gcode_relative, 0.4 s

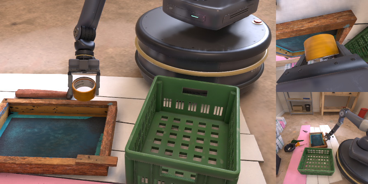R 582 -79 123, 44 48 -76, -78 62 -6, 86. Camera 1054 729 769, -55 -60 -58, -74 68 0

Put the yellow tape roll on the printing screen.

G91 G1 X99.2 Y5.3 Z-26.4 A3.1 B-2.3 C-16.0 S81.0
